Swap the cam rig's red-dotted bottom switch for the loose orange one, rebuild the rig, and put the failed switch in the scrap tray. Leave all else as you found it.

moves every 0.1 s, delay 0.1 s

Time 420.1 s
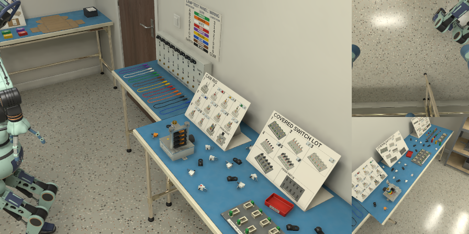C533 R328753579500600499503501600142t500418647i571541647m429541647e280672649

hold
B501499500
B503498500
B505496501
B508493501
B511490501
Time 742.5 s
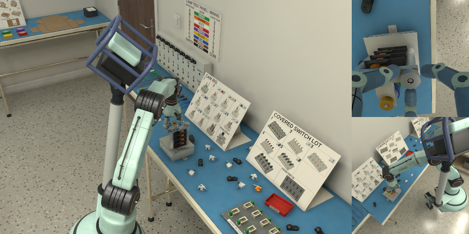C533 R492774643500600500400500500034t500475646i522513647m478513646e472689562

R500500500501446500500
R500500500501449500500
R500500500500468500500
R500500500500489500500
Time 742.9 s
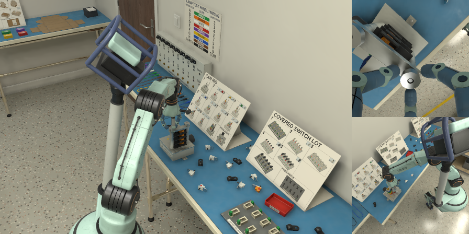C533 R492774644500600501431500428034t500475646i522513647m478513646e472689562

hold
hold
Rt500505500i496498500m504498500
hold
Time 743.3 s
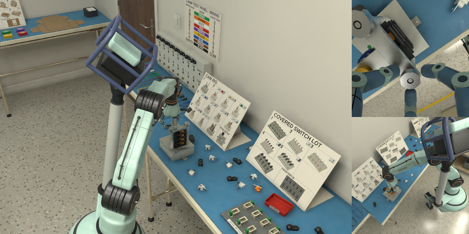C533 R492774643500600501438500421034t500475646i522513647m478513646e472689562

Ri496498500m504497500
Rt500505500i495497500m504497500
Rm504497500
Rt500502499i496498498m503498498
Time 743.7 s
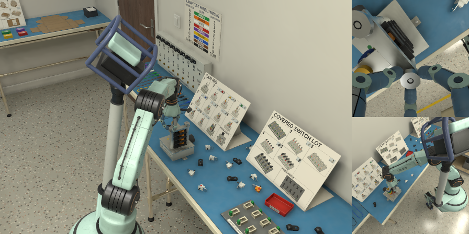C533 R492774644500600501438500421025t500480647i518510647m482510647e472689562

Rt500508496i489494494m511494494
Rt500514492i482490489m518490489
R500500500500503500500t500516492i481489488m520489488
R500499500500523500500m519489489
R500499500499544500500t500514493
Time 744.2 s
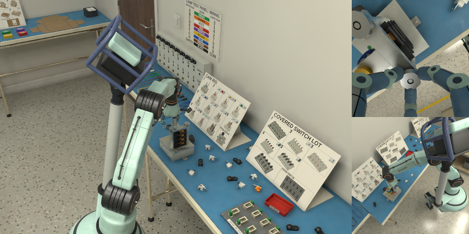C533 R493774644500600500437500423021t500482646i516509646m484510646e472689562

R500499500499553500500i481490489
R500499500500555500500
R500499500500554500500
R500499500499555500500
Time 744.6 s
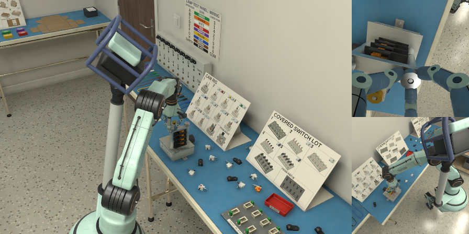C533 R492774644500600500401500485021t500482646i517509646m484510646e472689562

R500499500499554500500
R500499500500554500500
R500499500500554500500m517488490
R500499500499554500500
